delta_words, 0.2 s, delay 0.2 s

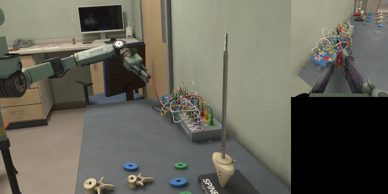R -13 309 1328, 56 51 -65, -80 13 -59, 11. Base. Camera 1221, -2 30 95, 100 6 0

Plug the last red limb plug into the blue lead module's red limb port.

R right 35 up 13 tipnear 9 ccw 13 tipright 7 close 10 B500500500
